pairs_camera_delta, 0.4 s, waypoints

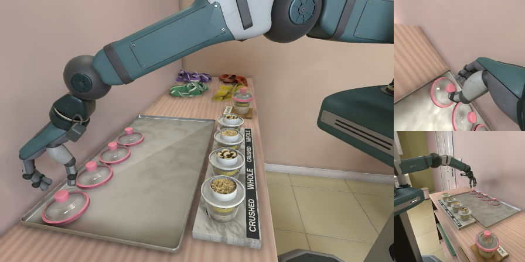R -292 106 437, 3 88 47, -99 8 -9, 37, tips 16 20 125, 21 72 126, 4 73 125. Base. Camera 375, -2 -89 -46

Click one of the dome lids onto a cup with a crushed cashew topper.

position x=-6 y=+5 z=+3 rotation rx=-0.2 ry=-0.3 rz=+0.5 grip=+1 thumb thumb_x=+0 thumb_y=+0 thumb_z=+0 index index_x=+0 index_y=+1 index_z=+0 middle middle_x=+0 middle_y=+0 middle_z=+0 | base forward=-1 left=+0 turn_left=+0.0
